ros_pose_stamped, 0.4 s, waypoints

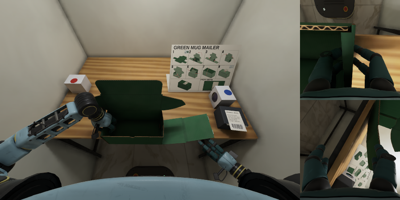R 265 -282 798, 78 51 -36, 9 48 87, 112, tips 19 -66 131, 19 65 131, -19 66 131, -19 -66 131. L 339 209 839, 1 -7 -100, 0 100 -7, 2, tips 18 11 130, 19 -7 130, -19 -7 130, -19 11 130. Base. Head 0 54. Camera 122 -1 1385, 58 0 -81, 0 -100 0
right_pose: {position: {x: 0.2650, y: -0.2824, z: 0.7976}, orientation: {x: 0.257, y: 0.784, z: 0.441, w: 0.353}}
right_gripper: {position: 0.1117}
right_thumb: {thumb_x: 0.0189, thumb_y: -0.0658, thumb_z: 0.1308}
right_index: {index_x: 0.0186, index_y: 0.0649, index_z: 0.1314}
right_middle: {middle_x: -0.0186, middle_y: 0.0661, middle_z: 0.1311}
right_ring: {ring_x: -0.0186, ring_y: -0.0660, ring_z: 0.1309}
left_pose: {position: {x: 0.3385, y: 0.2093, z: 0.8393}, orientation: {x: 0.001, y: 0.999, z: -0.033, w: 0.003}}
left_gripper: {position: 0.0020}
left_thumb: {thumb_x: 0.0185, thumb_y: 0.0111, thumb_z: 0.1295}
left_index: {index_x: 0.0186, index_y: -0.0070, index_z: 0.1304}
left_middle: {middle_x: -0.0186, middle_y: -0.0074, middle_z: 0.1303}
left_ring: {ring_x: -0.0186, ring_y: 0.0108, ring_z: 0.1302}
base: {forward: 0.0000, left: 0.0000, turn_left: 0.000}
head: {pan: -0.001, tilt: 0.948}

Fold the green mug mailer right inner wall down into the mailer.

right_pose: {position: {x: 0.2654, y: -0.2822, z: 0.8026}, orientation: {x: 0.250, y: 0.788, z: 0.440, w: 0.350}}
right_index: {index_x: 0.0186, index_y: 0.0666, index_z: 0.1303}
right_middle: {middle_x: -0.0186, middle_y: 0.0672, middle_z: 0.1305}
right_ring: {ring_x: -0.0186, ring_y: -0.0666, ring_z: 0.1303}
left_pose: {position: {x: 0.3382, y: 0.2087, z: 0.8312}, orientation: {x: 0.006, y: 0.999, z: -0.036, w: 0.000}}
left_gripper: {position: 0.0000}
left_thumb: {thumb_x: 0.0185, thumb_y: -0.0180, thumb_z: 0.1112}
left_index: {index_x: 0.0186, index_y: 0.0354, index_z: 0.0920}
left_middle: {middle_x: -0.0186, middle_y: 0.0334, middle_z: 0.0933}
left_ring: {ring_x: -0.0186, ring_y: -0.0320, ring_z: 0.0941}
base: {forward: 0.0005, left: 0.0000, turn_left: 0.000}
head: {pan: 0.002, tilt: 0.947}
